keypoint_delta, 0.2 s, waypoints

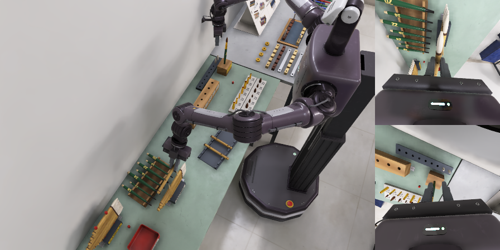R 139 1234 1373, 1 100 -5, 3 5 100, 22. L -92 1243 594, -20 90 -39, 88 0 -47, 12. Base. Camera 2220, -2 84 55, 100 3 0

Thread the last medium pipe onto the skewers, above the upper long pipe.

R501544517500501503500500503 L499504499488499505509499494 B500501500
